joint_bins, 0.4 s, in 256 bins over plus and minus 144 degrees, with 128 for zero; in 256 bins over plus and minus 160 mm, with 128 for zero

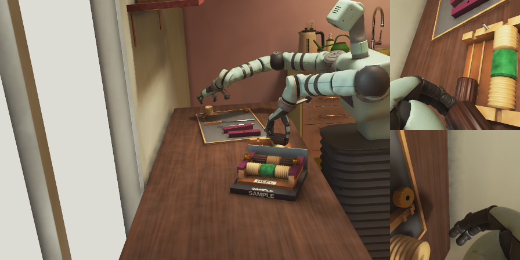R joints 85 61 -79 70 61 -77 49, 689 -430 90, 2 -70 -71, 100 4 0, 55, tips 13 6 105, 20 73 106, 5 73 105. L joints 92 96 -80 136 100 -65 43, 412 248 112, -7 19 -98, -78 60 17, 42, tips 13 -9 104, 18 -61 105, 4 -65 105. Torso joints 209. Base. Camera 598 1672 625, 8 -95 -31, -100 -5 -8

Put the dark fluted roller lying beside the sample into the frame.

128 128 128 128 128 128 128 174 128 128 128 128 128 128 128 128 128 131 116 128 119 137 130 105 84 128 128 128 128 128 128 128 128 128 127 128 128 128
